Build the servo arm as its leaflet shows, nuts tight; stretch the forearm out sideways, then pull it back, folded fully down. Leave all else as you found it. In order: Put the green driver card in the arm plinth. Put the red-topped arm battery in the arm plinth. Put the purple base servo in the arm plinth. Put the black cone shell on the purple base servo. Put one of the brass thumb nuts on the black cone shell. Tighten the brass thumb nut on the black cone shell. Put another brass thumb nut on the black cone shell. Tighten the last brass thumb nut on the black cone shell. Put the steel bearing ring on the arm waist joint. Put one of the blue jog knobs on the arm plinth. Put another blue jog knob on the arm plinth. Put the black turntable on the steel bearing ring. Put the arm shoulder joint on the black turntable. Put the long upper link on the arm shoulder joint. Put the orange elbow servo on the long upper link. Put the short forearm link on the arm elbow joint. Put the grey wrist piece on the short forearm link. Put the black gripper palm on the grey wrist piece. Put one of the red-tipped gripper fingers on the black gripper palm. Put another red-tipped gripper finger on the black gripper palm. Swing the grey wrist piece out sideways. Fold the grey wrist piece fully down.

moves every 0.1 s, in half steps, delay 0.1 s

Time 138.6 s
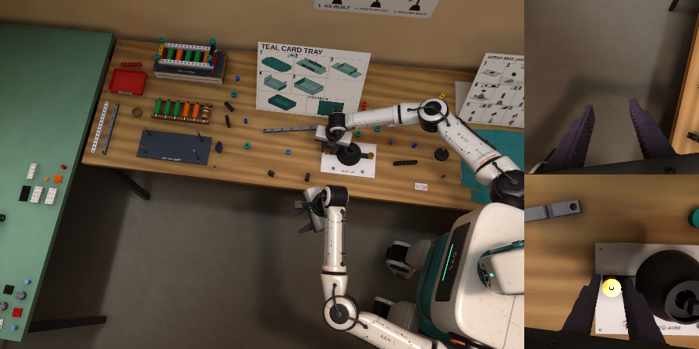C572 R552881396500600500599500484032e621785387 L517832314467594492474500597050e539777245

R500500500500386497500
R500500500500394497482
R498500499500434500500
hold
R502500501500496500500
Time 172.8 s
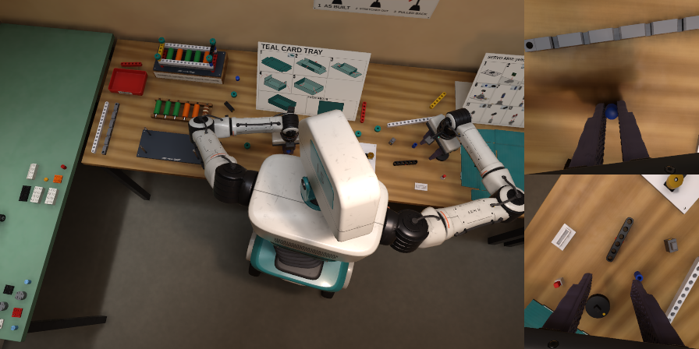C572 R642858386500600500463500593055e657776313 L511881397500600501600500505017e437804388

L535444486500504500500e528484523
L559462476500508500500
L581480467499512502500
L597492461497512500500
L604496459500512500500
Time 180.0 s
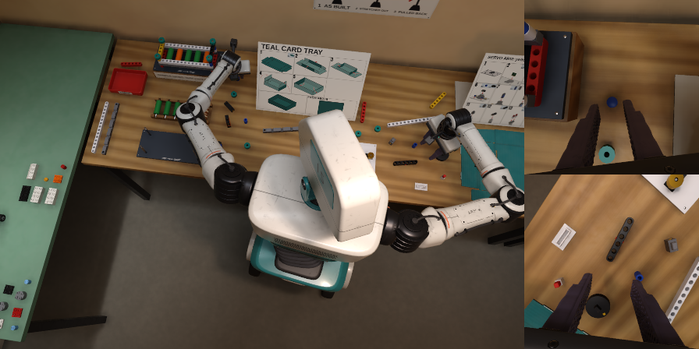C572 R642858386500600500463500593055e657775313 L458875482498594534600500506034e432790392

L502536511
L500528510
L498516506
L500508503503500500474
hold
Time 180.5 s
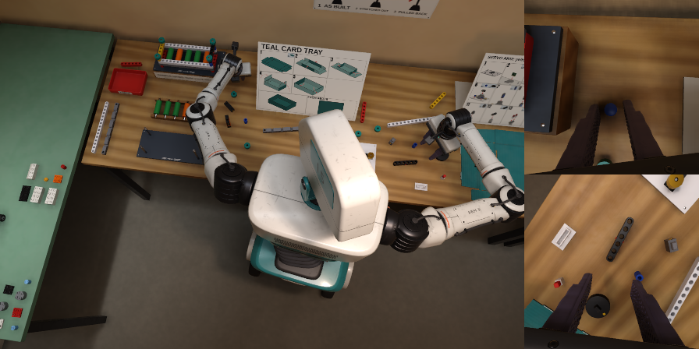C572 R642858386500600500463500593055e657775313 L459883485498594534600500506034e439794394

L500502500500500500500
hold
hold
hold
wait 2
L500486500
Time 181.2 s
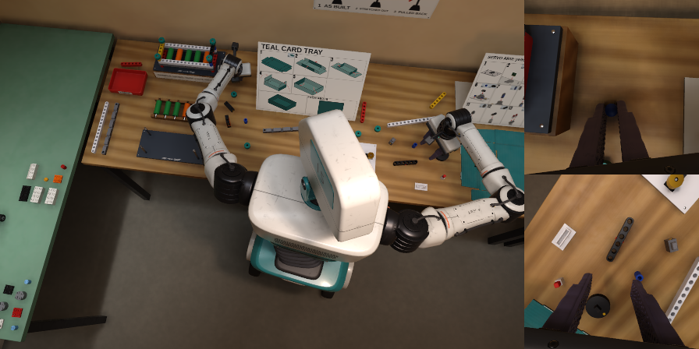C572 R642858386500600500463500593055e657775313 L459883485498594535600500506016e438794394

L498468499
L500448493e468470499
L503436482
L507448453497504500500
L511466424497506500500
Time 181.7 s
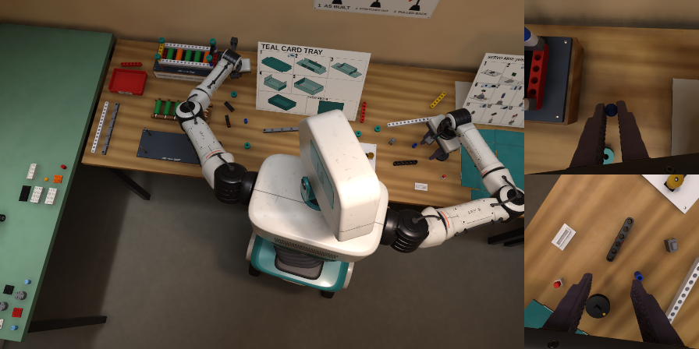C572 R642859386500600500463500593055e657776313 L459871482498594535600500505016e431789393

L511484399497506500500
L513496383497508500500
L516502378496508499500
L519502378496508499500
L524502382496510499500
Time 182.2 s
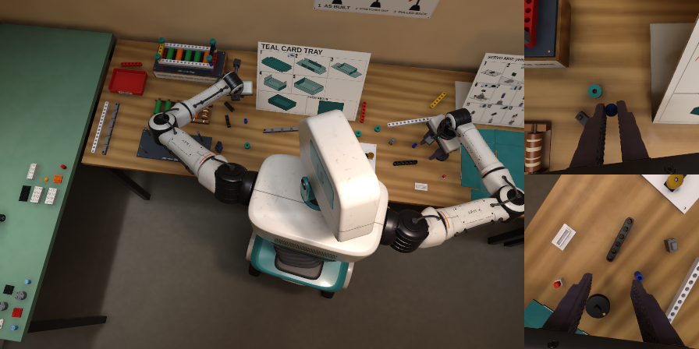C572 R642858386500600500463500593055e657776313 L462868452500594534600501498016e412783380

L532502387496512499500
L555500404494518501500
L579500421494524501500
L599498438494526501500
L610496446496528502500e546528546
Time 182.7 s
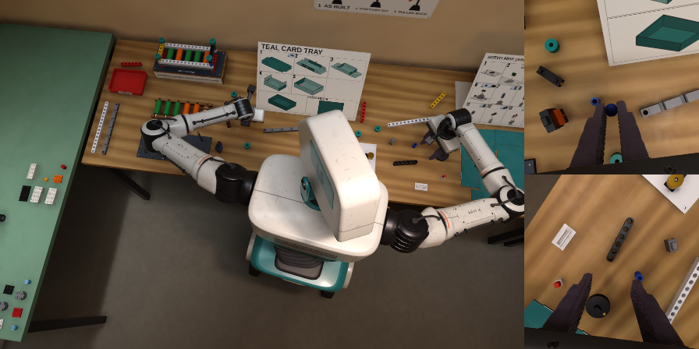C572 R642858386500600500463500593055e657775313 L477867425505595531598501482016e407782374

L613496449497530500500
L613496446496532499500
L613496446496532499500
L613494449498530499500
L613494449498530499500
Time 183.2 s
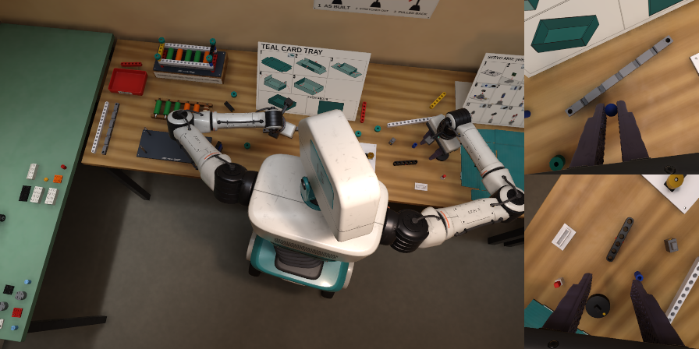C572 R642858386500600500463500593055e657775313 L508866410512596525589501454016e423791386

L612496448500530497500
L612496448500530497500
L612494448500530497500
L612494448500532497500
L612494448501532496500
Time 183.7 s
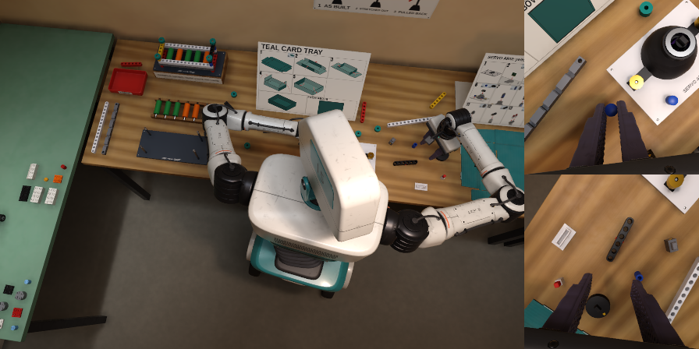C572 R642858386500600500463500593055e657775313 L540864395520596520572499430016e449799395

L612494448502530497500
L612494448504530495500
L612494448502530494500
L610496451502528494500
L593508456504524495500
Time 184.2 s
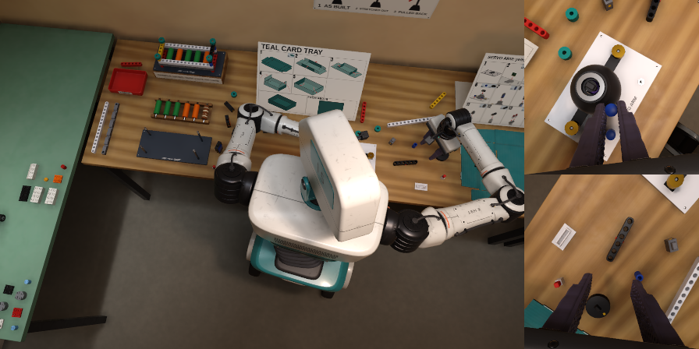C572 R642858386500600500463500593055e657775313 L571863380528595515548499412016e478801396

L572526466504520495500
L544546480502512497500
L517560493500506497500
L504554498
L499538502
